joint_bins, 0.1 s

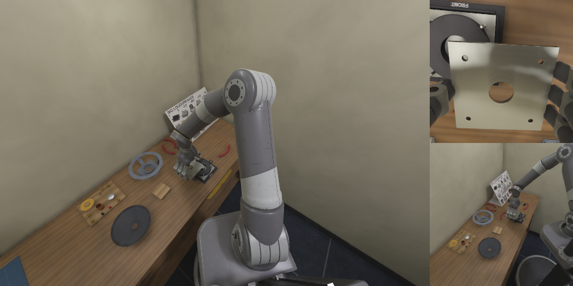R joints 7 37 36 115 -45 45 -94, 504 191 108, -1 0 -100, -68 73 1, 109, tips 0 -67 176, 30 66 178, 0 66 178, -30 66 179. Torso joints 819. Base. Camera 17 141 865, 64 -13 -75, -20 -98 0

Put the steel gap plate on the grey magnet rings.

135 130 125 127 129 126 121 158 128 128 128 128 128 128 128 128 128 128 128 128 128 128 128 128
